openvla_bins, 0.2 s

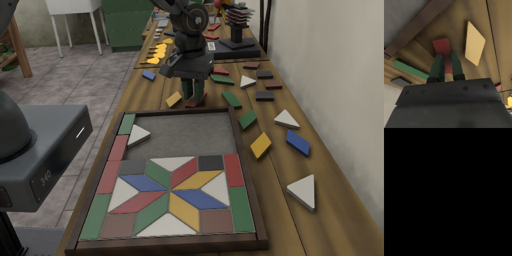R 5 -88 850, 6 87 50, -92 -14 37, 18. Camera 365, -6 -86 -50

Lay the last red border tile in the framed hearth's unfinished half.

127 115 120 128 128 128 43
